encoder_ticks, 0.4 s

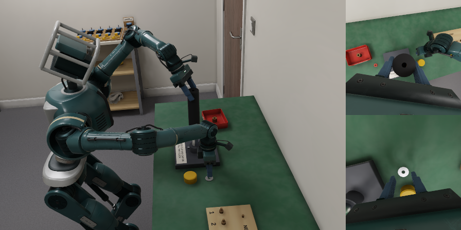R joints 101 24 -118 71 -72 72 -139, 565 -167 47, 0 -1 -100, 1 -100 1, 42. L joints 132 19 -108 88 -71 66 -137, 524 7 320, 46 -21 -87, -42 -91 0, 50. Torso joints 321. Base. Camera 463 -1280 1015, -2 85 -52, 100 -2 -8
3201,2323,700,2856,1229,2864,466,42,3548,2259,816,3052,1244,2801,484,50,321,0,0,2048

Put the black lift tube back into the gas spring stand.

3202,2324,700,2858,1229,2864,467,42,3514,2266,769,3124,1183,2727,547,40,321,0,0,2048
